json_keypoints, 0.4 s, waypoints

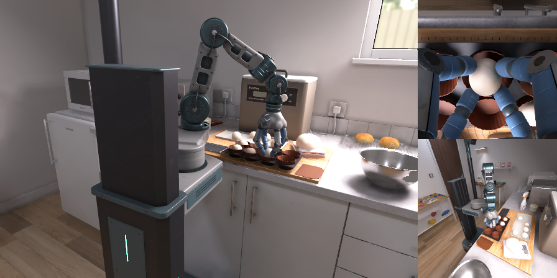R 358 -212 922, 0 0 -100, 75 66 0, 36, tips 0 -30 157, 27 0 157, 0 25 157, -29 0 157. Base. Camera -632 -446 1281, 85 43 -31, 46 -89 2
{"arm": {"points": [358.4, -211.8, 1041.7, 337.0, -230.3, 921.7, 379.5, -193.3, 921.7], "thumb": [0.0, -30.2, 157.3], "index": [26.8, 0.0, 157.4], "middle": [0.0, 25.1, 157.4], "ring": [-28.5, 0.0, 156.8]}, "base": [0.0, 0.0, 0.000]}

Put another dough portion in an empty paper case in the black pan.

{"arm": {"points": [358.3, -211.7, 1044.4, 336.8, -230.4, 924.4, 379.7, -193.0, 924.4], "thumb": [0.0, -31.2, 157.3], "index": [27.8, 0.0, 157.4], "middle": [0.0, 26.1, 157.1], "ring": [-29.6, 0.0, 156.8]}}
